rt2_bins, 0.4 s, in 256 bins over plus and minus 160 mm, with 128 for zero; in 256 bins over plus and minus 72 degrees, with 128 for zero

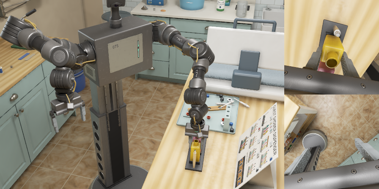R 418 -477 407, 0 0 -100, 0 -100 0, 110. L 597 79 110, 0 0 -100, -77 -64 0, 45. Base. Camera 1488 -884 1230, -69 50 -53, 60 80 -3

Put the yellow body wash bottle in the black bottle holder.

0 128 128 128 128 128 128 0 86 164 173 129 129 162 217 128 128 128
